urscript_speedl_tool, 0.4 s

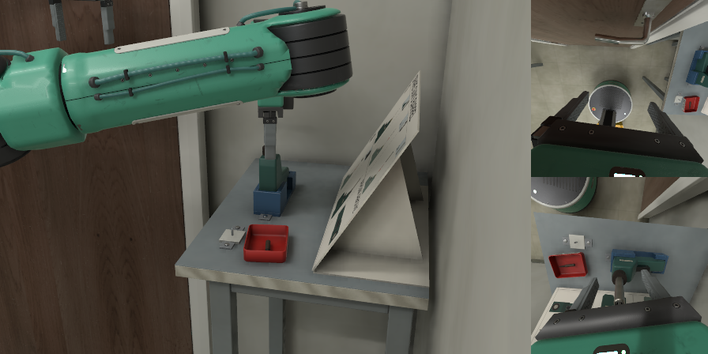R 6 384 1087, -1 100 0, -2 0 100, 80. L -373 188 1210, 0 100 0, 92 0 -38, 110. Base. Camera 529, 0 38 92, 100 1 0

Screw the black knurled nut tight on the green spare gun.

speedl(in_tool([-0.001, -0.001, -0.084, 0.00, 0.00, 0.00]), a=5) # right
rq_move(70) # right
speedl(in_tool([0.000, 0.000, 0.000, 0.00, 0.00, 0.00]), a=5) # left
rq_move(0) # left
set_base([0.000, 0.000, 0.000])
